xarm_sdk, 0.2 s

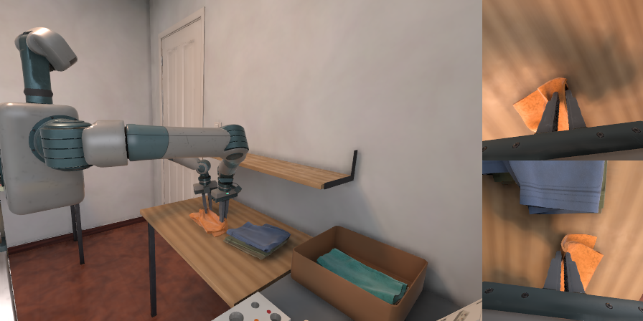R 696 -131 57, 7 12 -99, -99 13 -6, 7. L 749 45 30, 12 -5 -99, 87 -47 13, 15. Base. Camera -67 -921 564, 73 66 -19, 67 -74 4
right.set_servo_cartesian([696.1, -131.0, 57.0, -176.8, 7.2, -97.4])
right.set_gripper_position(46)
left.set_servo_cartesian([749.2, 45.3, 30.4, 172.6, -0.9, 61.6])
left.set_gripper_position(102)
base.move(0.0, 0.0, 0.0)

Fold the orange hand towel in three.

right.set_servo_cartesian([696.1, -131.1, 57.1, -176.8, 7.1, -97.3])
right.set_gripper_position(40)
left.set_servo_cartesian([750.6, 47.0, 30.2, 172.8, -0.8, 61.9])
base.move(-0.1, -0.1, 0.0)
